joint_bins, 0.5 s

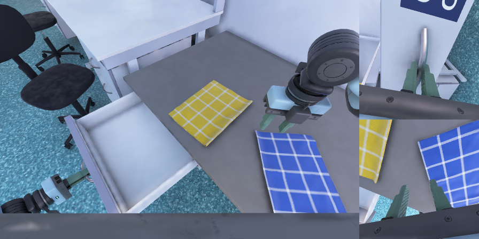R joints 104 57 -71 121 86 -99 73, 436 -257 901, 0 0 -100, -17 -99 -1, 40. L joints 79 70 -123 91 -119 -53 85, 385 351 659, 69 -68 -26, -17 20 -97, 10. Torso joints 375. Base. Head 0 54. Camera 198 -1 1266, 58 0 -81, 0 -100 0

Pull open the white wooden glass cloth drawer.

128 128 128 128 128 128 128 94 126 131 126 126 124 123 131 1 128 128 128 128 128 128
